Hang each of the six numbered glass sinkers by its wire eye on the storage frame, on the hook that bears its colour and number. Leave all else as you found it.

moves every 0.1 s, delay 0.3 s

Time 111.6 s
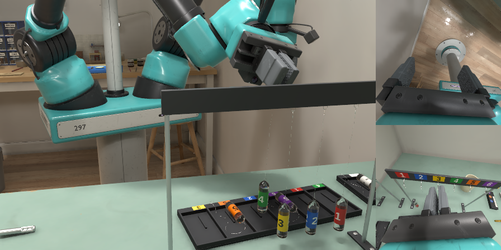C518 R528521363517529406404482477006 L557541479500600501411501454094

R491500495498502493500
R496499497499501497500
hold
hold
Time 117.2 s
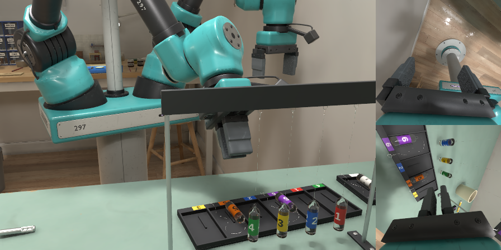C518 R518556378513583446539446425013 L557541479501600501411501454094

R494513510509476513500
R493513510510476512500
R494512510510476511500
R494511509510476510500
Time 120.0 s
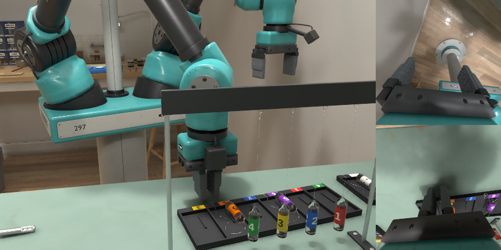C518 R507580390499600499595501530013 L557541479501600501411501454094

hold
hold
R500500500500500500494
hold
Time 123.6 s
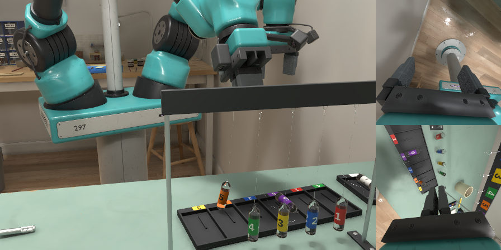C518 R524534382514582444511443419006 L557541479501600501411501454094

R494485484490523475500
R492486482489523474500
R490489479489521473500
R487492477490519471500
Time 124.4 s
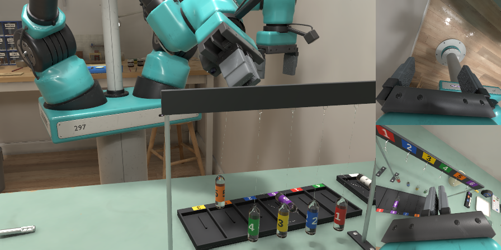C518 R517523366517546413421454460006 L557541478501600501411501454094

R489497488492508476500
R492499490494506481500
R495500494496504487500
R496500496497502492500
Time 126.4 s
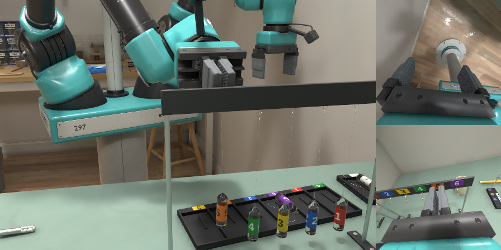C518 R510523356516519403401500483006 L557541478501600501411501454094

R501501495
R501501497
R500502497
R500502498
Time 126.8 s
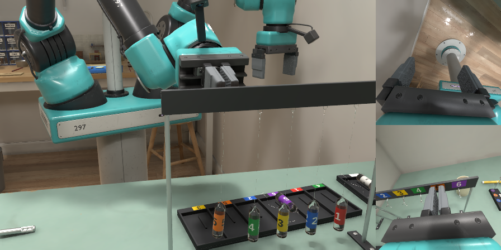C518 R511524354517519403401501483006 L557541479501600501411501454094

R500502498
hold
hold
hold
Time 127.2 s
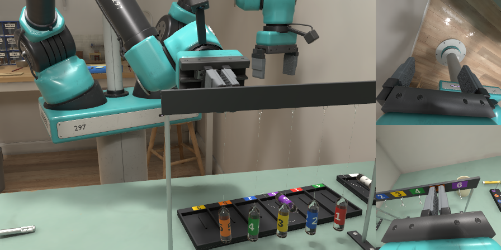C518 R511525353517519403401501483006 L557541479501600501411501454094

hold
hold
hold
hold
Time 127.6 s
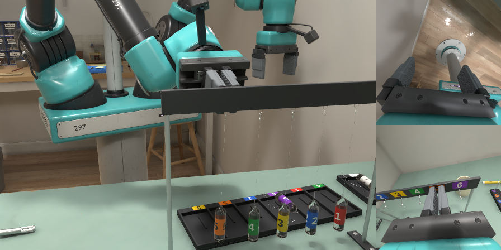C518 R511525352517519403401501483006 L557541479501600501411501454094

hold
R500500500500500500510
R500500500500500500507
hold
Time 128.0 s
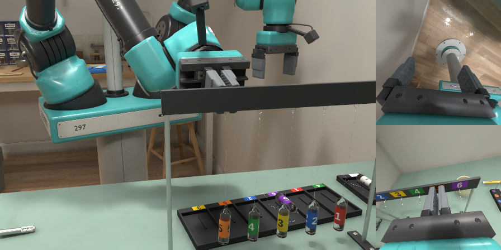C518 R511525352517519403401501483006 L557541479501600501411501454094

hold
hold
R500500503500500501500
R500499506
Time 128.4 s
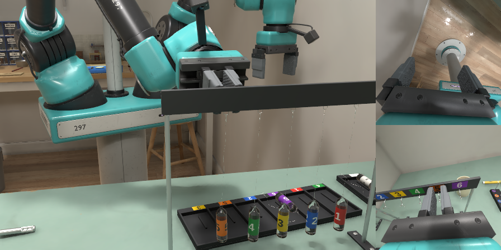C518 R511525352517519403401501483013 L557541479501600501411501454094

R499499511500500502500
R499500514500500505500
R502503514500498510500
R505507513500496514500
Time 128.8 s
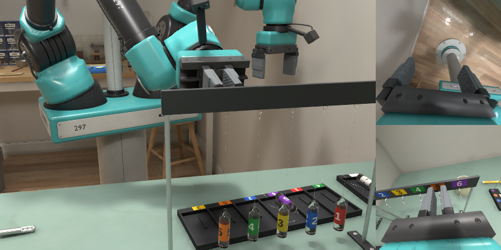C518 R511525355516519403401499483013 L557541478501600501411501454094

R508511512501495520500
R510514511503493526500
R511518512506490530500
R512521513508488532500
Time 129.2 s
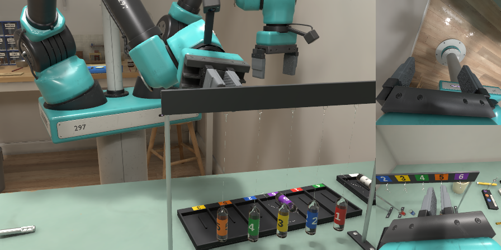C518 R513527361517523404405478478013 L557541478501600501411501454094

R512522514509485533500
R512522514511483533500
R512522515512481532500
R511522516512480531500
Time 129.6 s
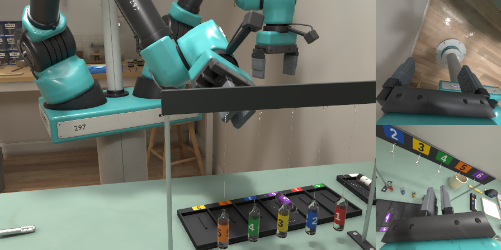C518 R518536367517542411431440459013 L557541479501600501411501454094

R509522516511478530500
R509521516511476528500
R507520516511475525500
R507519516511475523500
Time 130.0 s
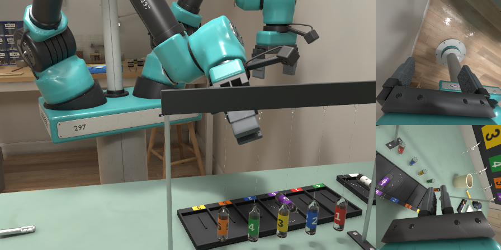C518 R523546373516565426481428433013 L557541479501600501411501454094

R506517515510476521500
R505516515510476519500
R504515514510476517500
R504515513510476515500
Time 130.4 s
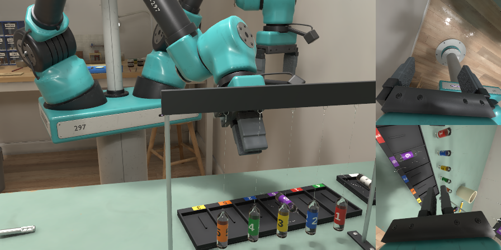C518 R526554379515580442526440425013 L557541478501600501411501454094

R503514513510476514500
R503512513509476513500
R503512513510475512500
R502512511510476510500
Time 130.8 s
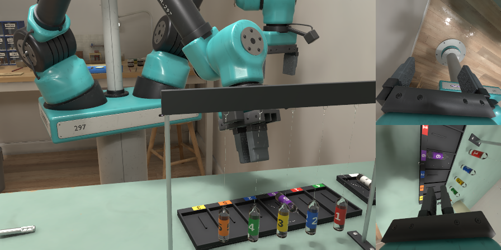C518 R527562386511592462569465436013 L557541478501600501411501454094

R502512511510475509500
R502513512510473509500
R503513513510471508500
R503513512510471507500
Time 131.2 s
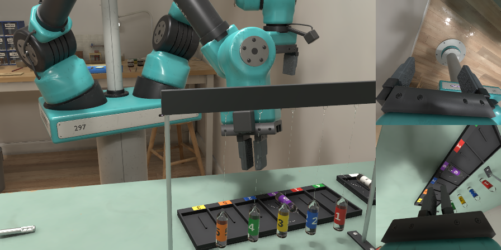C518 R528566390507597477590484459013 L557541479501600501411501454094

R502514511509471505500
R502512509507474503500
R501509507504479502500
R501506505502486501500
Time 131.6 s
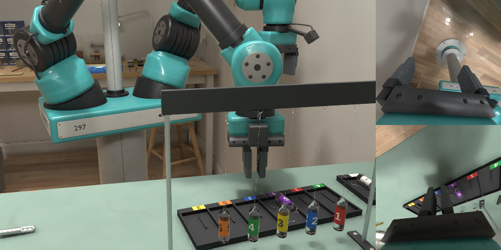C518 R530572396502600494600498500013 L557541479501600501411501454094

R501504503501492501500
R500502501500496500500
R500501500
R500501500500499500500
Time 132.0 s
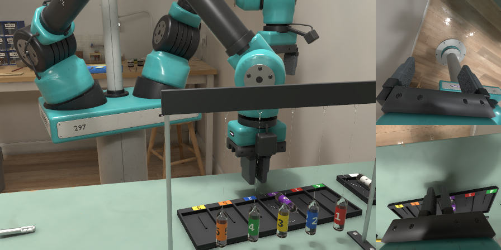C518 R530576399500600500596500527013 L557541478501600501411501454094

hold
hold
hold
hold
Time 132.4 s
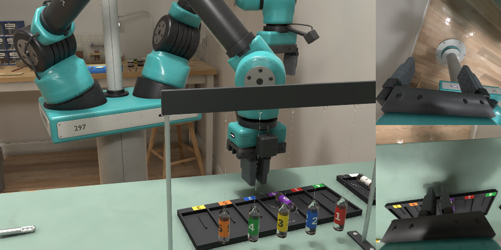C518 R530577399500600500595500530013 L557541479501600501411501454094

hold
hold
hold
hold
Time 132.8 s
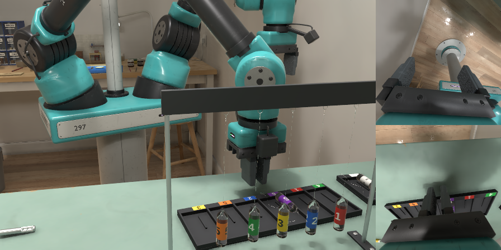C518 R530577399500600500595500530013 L557541478501600501411501454094

R502505498499500500500
R504510496498500499500
R504510495
R502507495499500500500
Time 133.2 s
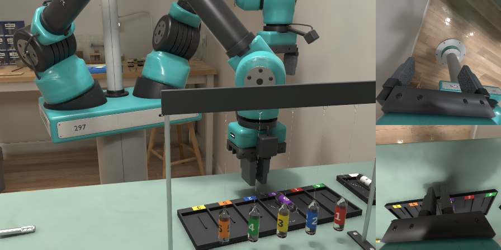C518 R530577399500600500595500530013 L557541479501600501411501454094

R501504496
R501501497
hold
R500500499
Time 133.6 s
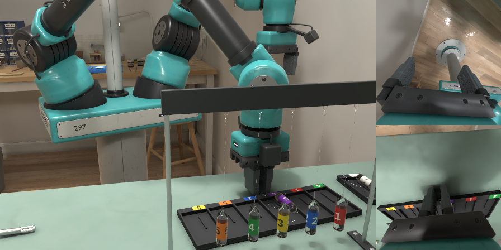C518 R532581397500600498595501530013 L557541479501600501411501454094

R500500499500500500494
hold
hold
hold
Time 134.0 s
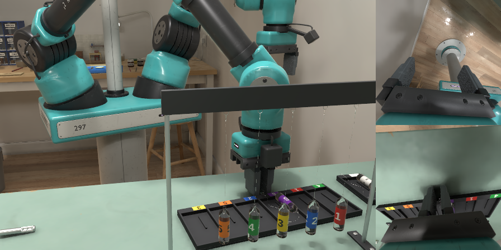C518 R532581396500600498595501530010 L557541479501600501411501454094

hold
hold
hold
hold
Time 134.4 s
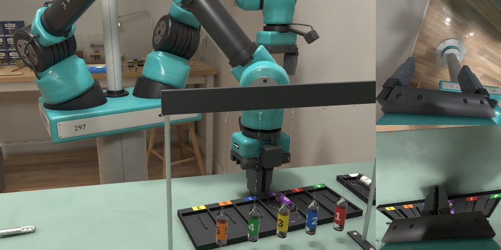C518 R532581396500600498595501530006 L557541479501600501411501454094

hold
hold
hold
R500495500501500500500
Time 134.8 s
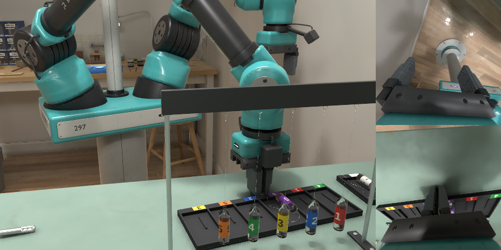C518 R532581396500600498595501530006 L557541479501600501411501454094

R500490500502500500500
R501483500501502500500
R502476500501505500500
R503470499500510500500
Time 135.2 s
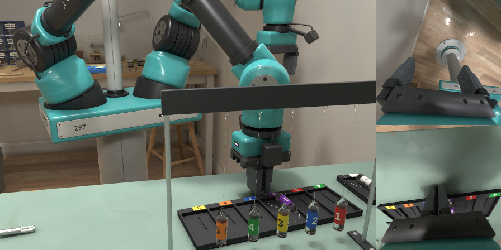C518 R532578396500600500595500530006 L557541479501600501411501454094

R504467498500514500500
R507465498499520500500
R510466497498525499500
R513471497496528498500
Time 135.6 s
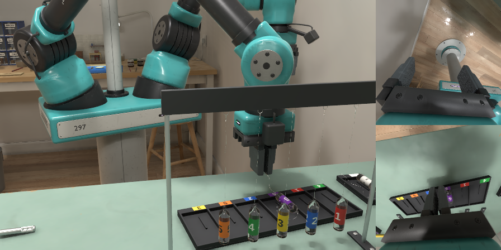C518 R533566396500600500599500516006 L557541479501600501411501454094

R515472497494531497500
R516475498491532494500
R515478497489532492500
R514481497489531491500
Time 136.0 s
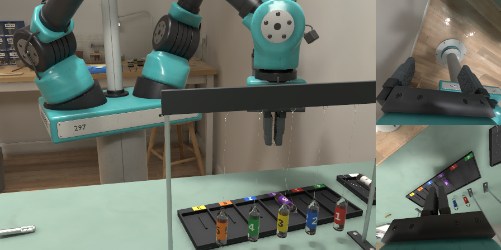C518 R538554394502600495598497480006 L557541479501600501411501454094

R513483496488531490500
R510486496488529488500
R508487495489528487500
R505487494490527486500
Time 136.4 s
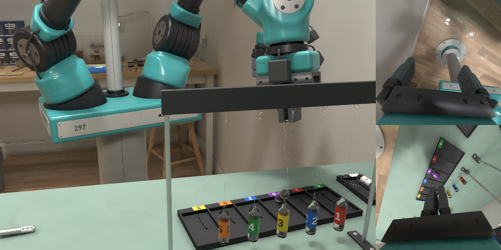C518 R545543393508596473572476435006 L557541478501600501411501454094

R504487494490526485500
R501486493490526483500
R499486491490525482500
R495485489490524481500
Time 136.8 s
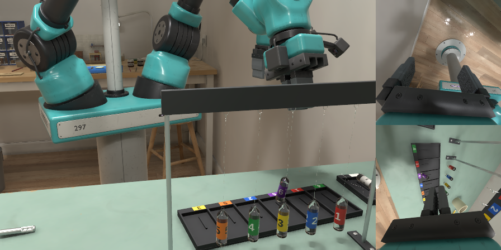C518 R547537390512588454534453419006 L557541479501600501411501454094

R490485487490524480500
R485485484491523478500
R479486480491522476500
R472487477490521475500
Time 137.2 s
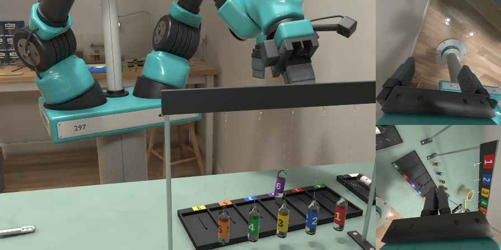C518 R545531386515575436488437423006 L557541479500600501411501454094

R465488473490521474500
R458492469490520472500
R453494467490518470500
R452495468490517469500
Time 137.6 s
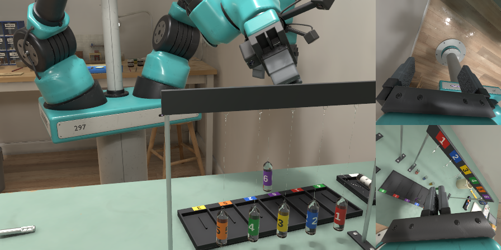C518 R533525376517558420442441444006 L557541479500600501411501454094

R455495472490515470500
R459496476491512472500
R467497480492509475500
R474499485493506480500
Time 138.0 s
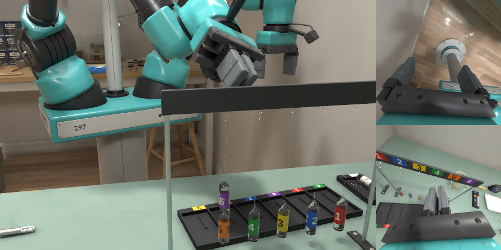C518 R515522364517539409412465468006 L557541479500600501411501454094

R482500490495504486500
R488500493497503491500
R494500496499501495500
hold
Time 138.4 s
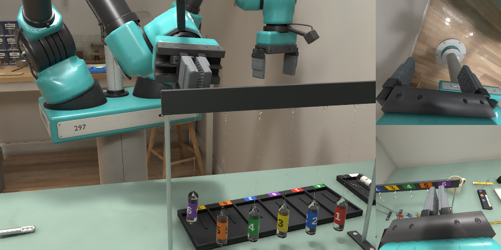C518 R501521356517522404402494481006 L557541479501600501411501454094

hold
hold
hold
hold
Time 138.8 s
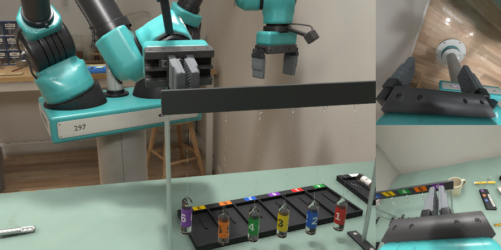C518 R499521355517519403401501483006 L557541479501600501411501454094

hold
hold
hold
R500504498499501500500
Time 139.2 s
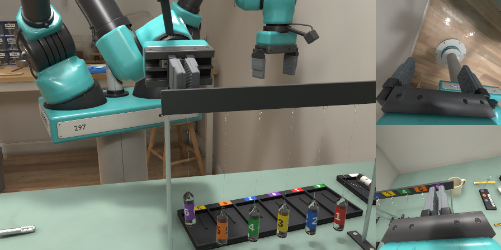C518 R499521355517519403401500483006 L557541479501600501411501454094

R501508496
R502507495
R501503495
R500502495
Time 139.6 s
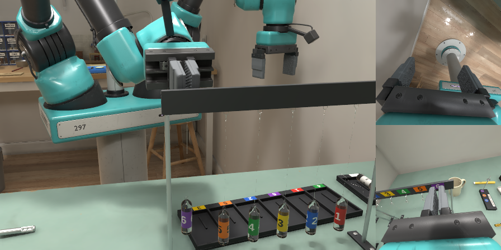C518 R499523354516519403401500484006 L557541478501600501411501454094

R501501495
R501501496
R500502497
R500502498
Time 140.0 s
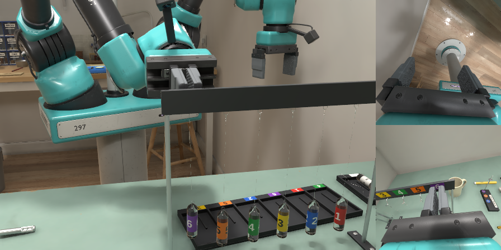C518 R499524352516519403401500484006 L557541479501600501411501454094

R500502498
hold
hold
hold
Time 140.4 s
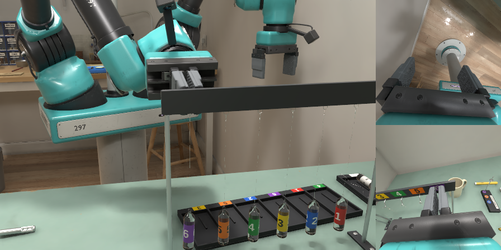C518 R500525351516519403401500484006 L557541479501600501411501454094

hold
hold
hold
hold
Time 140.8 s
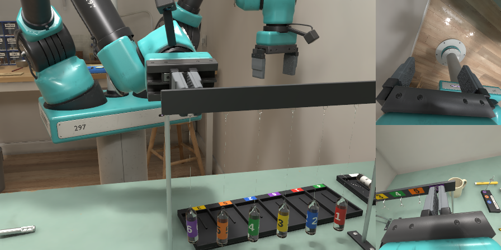C518 R500525351516519403401500484006 L557541479501600501411501454094

hold
R501500500500500501507
hold
hold
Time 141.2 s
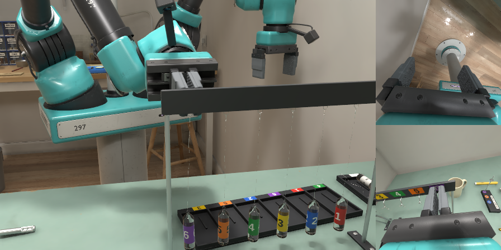C518 R500525351516519403401500484006 L557541478501600501411501454094

R499500502
R499499506500500500540
R498498511500500500540
R497497516500500500540
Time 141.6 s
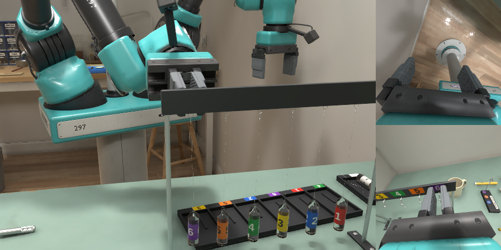C518 R500525351516519403401499484013 L557541479501600501411501454094

R496495522500500500540
R495494529500500500540
R494493534500500500540
R494493537500500500536
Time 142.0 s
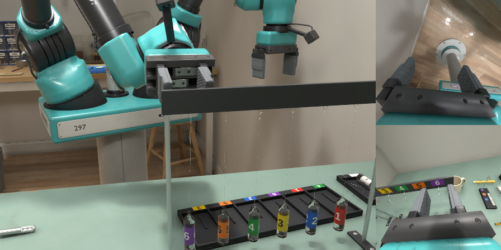C518 R498524358516519403401500484049 L557541479501600501411501454094

R494493536
R494494534
R494494529500501500500
R496495524
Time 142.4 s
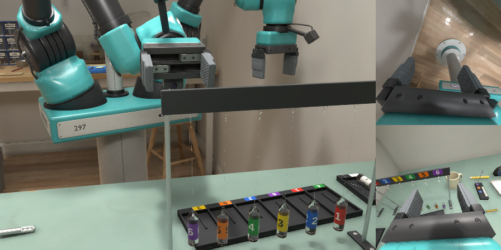C518 R496521372516519403401500483081 L557541479500600501411501454094

R497496518
R498498511
R499499506
R500500502
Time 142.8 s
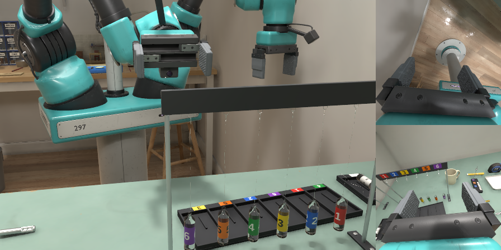C518 R494518385516519403401500484094 L557541479501600501411501454094

hold
hold
hold
hold
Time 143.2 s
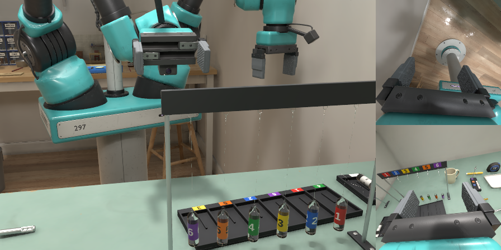C518 R494518386516519403401500484094 L557541479501600501411501454094

hold
hold
hold
hold
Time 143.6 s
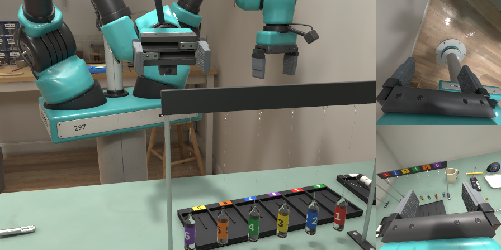C518 R494518386516519403401500484094 L557541479501600501411501454094

hold
hold
hold
hold
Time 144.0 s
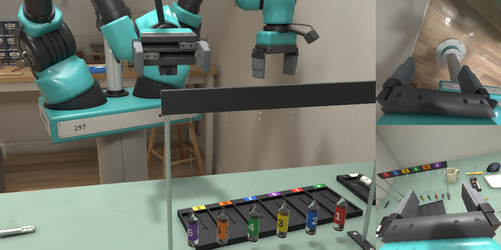C518 R494518386516519403401500484094 L557541479501600501411501454094

hold
hold
hold
hold
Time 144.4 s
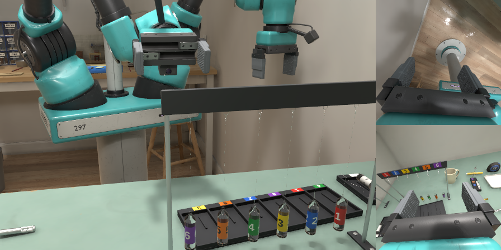C518 R494518386516519403401500484094 L557541479501600501411501454094

hold
hold
hold
hold
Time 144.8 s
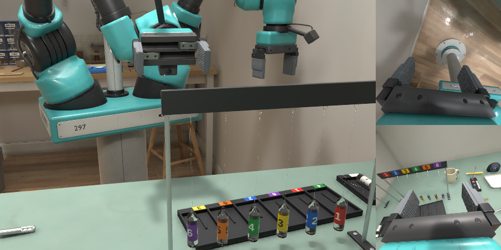C518 R494518386516519403401500484094 L557541479501600501411501454094

hold
hold
hold
hold
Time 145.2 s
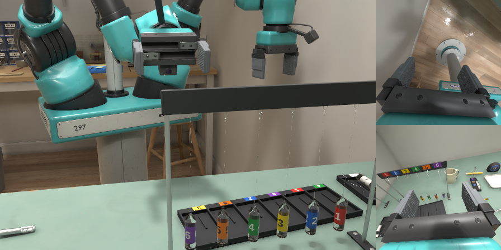C518 R494518386516519403401500484094 L557541479501600501411501454094

hold
hold
hold
hold
